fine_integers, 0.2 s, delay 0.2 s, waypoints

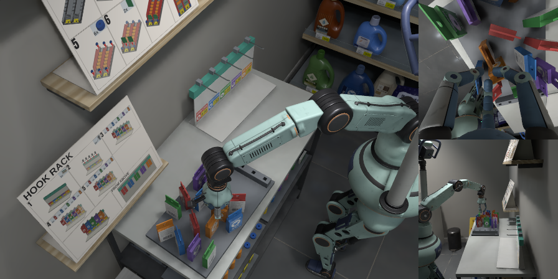R 411 527 997, -1 0 -100, 53 -85 -1, 19, tips 0 -17 147, 15 9 146, -15 9 147. Base. Camera 107 1094 2184, 31 -53 -79, -86 -50 0
41148,52650,99710,-30142,-8696,113,1893,0,-1727,14688,1517,894,14633,-1519,871,14684,0,0,0

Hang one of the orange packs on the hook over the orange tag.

41422,52688,97066,-30145,-8703,129,918,0,-1127,14688,1117,694,14633,-1019,572,14684,3,-14,0
